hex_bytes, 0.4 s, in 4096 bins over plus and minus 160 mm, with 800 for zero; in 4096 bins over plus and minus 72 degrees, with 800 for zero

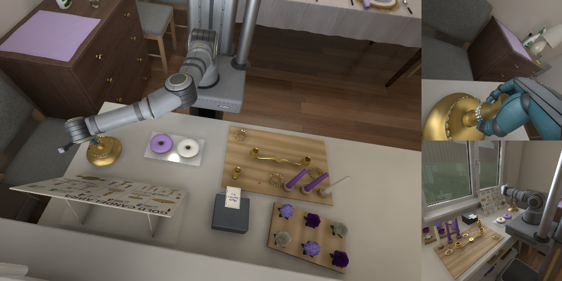R -409 712 425, 1 100 0, -49 0 87, 31, tips 11 17 104, 18 61 106, 3 61 105. Base. Camera 1597, 4 86 52, 100 -5 0

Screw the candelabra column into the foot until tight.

7FC7EB8077FC80235279281C7CC80080084D7FF80C838801800800800
